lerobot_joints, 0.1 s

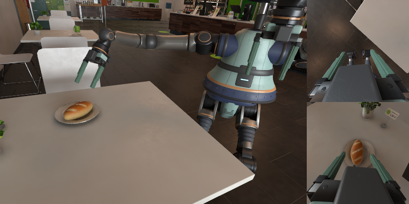R joints 47 82 -32 67 86 -62 -11, 504 -655 138, 64 -10 -76, -16 -99 0, 80. L joints 129 -4 -113 50 135 -98 50, 474 -11 285, 0 0 -100, 0 -100 0, 80. Torso joints 194. Camera 1076 -166 449, -84 -26 -48, -33 94 6
{"right_j1.pos": 47.2, "right_j2.pos": 81.8, "right_j3.pos": -32.2, "right_j4.pos": 66.8, "right_j5.pos": 86.0, "right_j6.pos": -61.9, "right_j7.pos": -10.9, "right_grip.pos": 99, "left_j1.pos": 129.2, "left_j2.pos": -4.2, "left_j3.pos": -112.7, "left_j4.pos": 50.1, "left_j5.pos": 135.2, "left_j6.pos": -98.2, "left_j7.pos": 49.6, "left_grip.pos": 100, "t1.pos": 193.7}

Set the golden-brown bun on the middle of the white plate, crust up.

{"right_j1.pos": 47.3, "right_j2.pos": 82.9, "right_j3.pos": -31.8, "right_j4.pos": 67.8, "right_j5.pos": 86.7, "right_j6.pos": -62.9, "right_j7.pos": -10.7, "right_grip.pos": 99, "left_j1.pos": 129.1, "left_j2.pos": -4.2, "left_j3.pos": -112.7, "left_j4.pos": 50.0, "left_j5.pos": 135.2, "left_j6.pos": -98.2, "left_j7.pos": 49.6, "left_grip.pos": 100, "t1.pos": 193.7}
